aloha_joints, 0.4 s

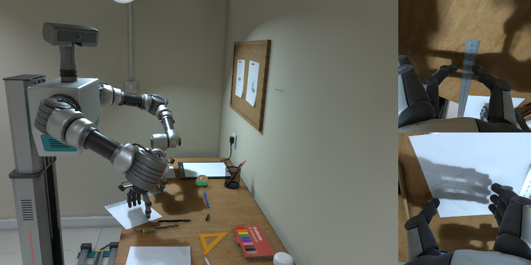R joints 70 31 -102 118 -116 79 148, 340 -108 27, 0 0 -100, -53 85 0, 101, tips 0 -60 145, 23 57 147, 0 58 147, -23 58 147. L joints 79 29 -109 106 -107 69 25, 414 107 26, 0 -1 -100, 55 -83 1, 26, tips 0 24 145, 23 -102 130, 0 -20 147, -23 -102 130. Torso joints 691. Base. Camera 425 -1299 697, 12 96 -26, 99 -12 4
[1.371, 0.512, -1.898, 1.846, -1.871, 1.209, 0.429, 0.20, 0.000, 0.024, 0.145, 0.023, -0.102, 0.130, 0.000, -0.020, 0.147, -0.023, -0.102, 0.130, 1.216, 0.549, -1.779, 2.055, -2.029, 1.377, 2.589, 0.80, 0.000, -0.060, 0.145, 0.023, 0.057, 0.147, 0.000, 0.058, 0.147, -0.023, 0.058, 0.147, 0.691, 0.000, 0.000, 0.000]

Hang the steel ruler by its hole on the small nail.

[1.371, 0.507, -1.897, 1.798, -1.862, 1.194, 0.345, 0.19, 0.000, 0.022, 0.145, 0.023, -0.103, 0.129, 0.000, -0.020, 0.147, -0.023, -0.103, 0.129, 1.206, 0.548, -1.783, 2.046, -2.040, 1.369, 2.586, 0.79, 0.000, -0.060, 0.145, 0.023, 0.057, 0.147, 0.000, 0.058, 0.147, -0.023, 0.058, 0.147, 0.691, 0.000, 0.000, 0.000]
